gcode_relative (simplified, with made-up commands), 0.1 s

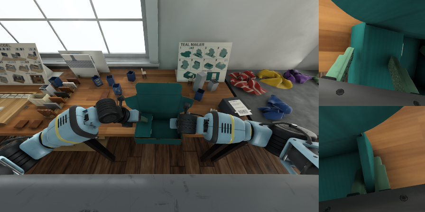R 482 -110 825, 52 -1 -86, -2 -100 1, 9. L 467 103 878, 34 -40 -85, -14 -92 37, 60. Base. Head 0 50. Camera 165 0 1360, 64 0 -77, 0 -100 0

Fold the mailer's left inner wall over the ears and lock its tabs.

T1 G91 G1 X0.0 Y0.0 Z0.0 A0.0 B0.0 C0.0 S0.4
T2 G91 G1 X1.4 Y-0.6 Z-2.0 A3.7 B-0.7 C1.5 S54.0
